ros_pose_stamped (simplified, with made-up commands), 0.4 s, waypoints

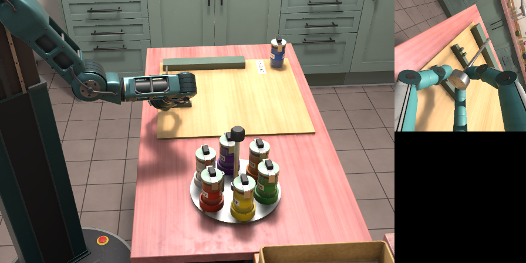R 82 446 84, -69 55 -47, 35 82 44, 25, tips 0 -22 152, 15 9 150, -20 11 152. Base. Camera 1176 -337 962, -61 51 -61, 65 76 -2
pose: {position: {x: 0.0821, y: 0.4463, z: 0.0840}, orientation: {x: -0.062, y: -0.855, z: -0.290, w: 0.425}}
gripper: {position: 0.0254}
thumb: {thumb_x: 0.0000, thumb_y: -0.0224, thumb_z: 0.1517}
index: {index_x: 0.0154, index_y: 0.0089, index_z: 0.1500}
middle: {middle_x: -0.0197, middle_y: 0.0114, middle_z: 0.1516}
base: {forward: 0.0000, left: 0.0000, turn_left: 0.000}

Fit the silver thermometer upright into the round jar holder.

pose: {position: {x: 0.0878, y: 0.4493, z: 0.0935}, orientation: {x: -0.040, y: -0.853, z: -0.317, w: 0.413}}
gripper: {position: 0.0101}
thumb: {thumb_x: 0.0000, thumb_y: -0.0124, thumb_z: 0.1478}
index: {index_x: 0.0098, index_y: 0.0061, index_z: 0.1473}
middle: {middle_x: -0.0079, middle_y: 0.0025, middle_z: 0.1457}
base: {forward: 0.0002, left: 0.0000, turn_left: 0.000}
